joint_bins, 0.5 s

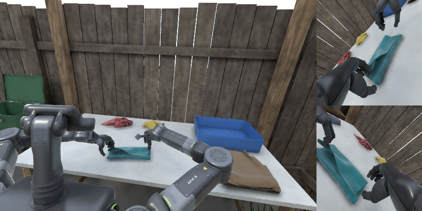R joints 119 50 -102 106 71 -46 40, 604 -143 92, 19 10 -98, 87 45 21, 42, tips 15 19 125, 21 76 125, 4 75 125, -12 75 121, -27 78 110. L joints 109 45 -90 118 60 -65 57, 537 89 65, 11 -5 -99, -91 41 -12, 42, tips 15 -18 125, 21 -75 125, 5 -75 125, -13 -76 122, -27 -77 109. Torso joints 144. Base. Camera -146 -290 641, 93 11 -35, 13 -99 4

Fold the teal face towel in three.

128 128 128 128 128 128 128 111 128 128 128 128 128 128 128 128 128 128 128 128 128 128 128 121 129 124 127 135 130 117 112 128 128 128 128 127 129 127 128 128 128 128 128 128 128 128 128 128 128 128
